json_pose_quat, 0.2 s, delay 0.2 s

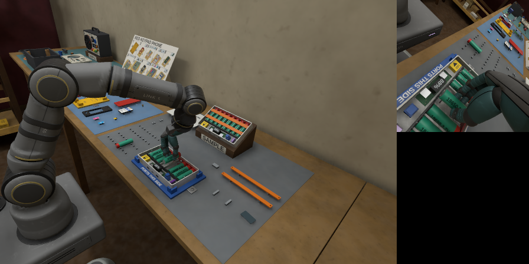R 412 -109 54, -8 -24 -97, -2 97 -24, 13, tips 12 26 104, 20 51 105, 6 52 105. Base. Camera 51 -585 508, 60 61 -52, 73 -68 6
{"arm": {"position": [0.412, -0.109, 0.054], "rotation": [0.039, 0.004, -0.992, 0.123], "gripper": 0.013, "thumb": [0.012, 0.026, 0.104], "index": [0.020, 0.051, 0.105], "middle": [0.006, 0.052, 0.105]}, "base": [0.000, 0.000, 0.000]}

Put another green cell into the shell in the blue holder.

{"arm": {"position": [0.412, -0.107, 0.046], "rotation": [0.054, -0.012, -0.991, 0.124], "gripper": 0.000, "thumb": [0.013, 0.036, 0.101], "index": [0.019, 0.045, 0.103], "middle": [0.005, 0.048, 0.103]}}
